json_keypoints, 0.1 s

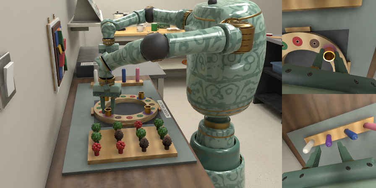R 502 -374 137, 0 0 -100, -100 8 0, 48. L 535 74 58, 0 0 -100, 96 -28 0, 29. Base. Camera 564 1165 557, -14 -92 -36, -99 16 0
{"right": {"points": [502.3, -373.9, 256.5, 536.3, -376.7, 136.5, 468.2, -371.0, 136.5]}, "left": {"points": [534.5, 73.7, 178.1, 557.9, 67.1, 58.1, 511.1, 80.7, 58.1]}, "base": [0.0, 0.0, 0.000]}

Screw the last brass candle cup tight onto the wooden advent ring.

{"right": {"points": [502.4, -374.0, 256.5, 536.4, -376.8, 136.5, 468.3, -371.1, 136.5]}, "left": {"points": [534.0, 73.5, 178.6, 542.3, 68.1, 58.5, 525.8, 79.4, 58.6]}, "base": [0.0, -0.1, 0.000]}
